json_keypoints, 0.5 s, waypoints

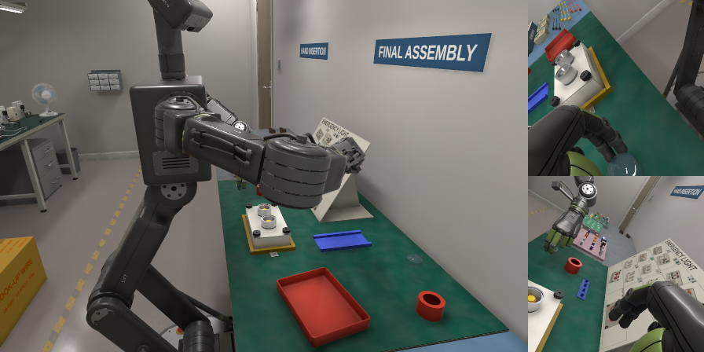R 383 -99 194, -7 33 -94, 15 94 32, 57, tips 15 11 125, 24 83 126, 6 83 125, -10 40 66, -22 40 59. L 215 293 57, 0 0 -100, 1 100 0, 34, tips 15 -19 125, 24 -68 125, 6 -68 125, -10 -40 64, -21 -39 57. Base. Camera 93 -901 564, 17 92 -37, 98 -18 -1
{"right": {"points": [391.7, -138.6, 306.5, 376.8, -135.3, 181.4, 388.7, -62.8, 205.8], "thumb": [14.8, 10.6, 124.6], "index": [23.6, 82.9, 125.7], "middle": [6.2, 83.0, 125.5], "ring": [-9.9, 40.0, 66.2], "little": [-21.7, 39.5, 59.3]}, "left": {"points": [214.9, 292.9, 176.5, 215.0, 320.1, 56.5, 214.4, 265.6, 56.5], "thumb": [15.0, -18.7, 124.5], "index": [23.9, -68.2, 125.4], "middle": [6.3, -68.1, 125.2], "ring": [-9.8, -39.9, 63.8], "little": [-20.9, -39.2, 57.3]}, "base": [0.0, 0.0, 0.000]}

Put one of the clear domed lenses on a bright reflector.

{"right": {"points": [392.3, -138.9, 306.2, 377.4, -135.6, 181.1, 389.3, -63.1, 205.5], "thumb": [14.8, 10.4, 124.6], "index": [23.6, 83.5, 125.6], "middle": [6.1, 83.6, 125.4], "ring": [-9.9, 40.0, 66.0], "little": [-21.6, 39.5, 59.3]}, "left": {"points": [235.3, 185.2, 205.5, 235.2, 204.7, 85.5, 234.7, 165.0, 85.6], "thumb": [16.0, -31.1, 122.8], "index": [23.1, -61.9, 124.1], "middle": [6.1, -63.0, 123.6], "ring": [-9.7, -40.3, 58.4], "little": [-20.8, -39.5, 53.3]}, "base": [0.0, 0.1, 0.000]}
